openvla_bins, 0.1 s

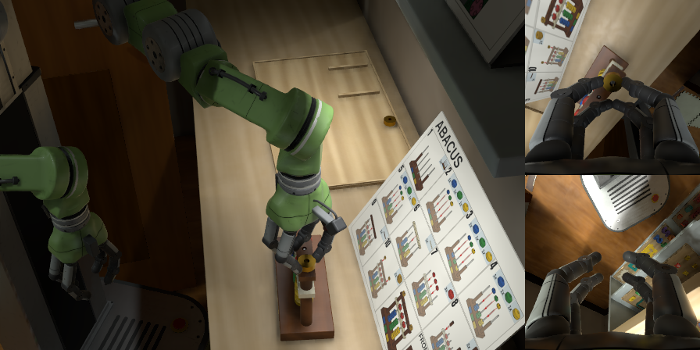R -302 185 1229, 4 75 66, 69 -50 52, 30, tips 18 -23 146, 18 23 147, -18 23 147, -18 -23 147. L 57 122 1078, 4 75 66, -81 41 -42, 21, tips 18 18 146, 18 -18 146, -18 -6 142, -18 7 142. Base. Camera 982, -4 -75 -66

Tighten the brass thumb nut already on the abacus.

128 128 128 128 128 128 61 128 128 128 128 128 128 128 128 128 128 128 128 131 128 129 130 161 158 13 128 128 128 128 129 128 128 128 128 128 128 128 128 128 128
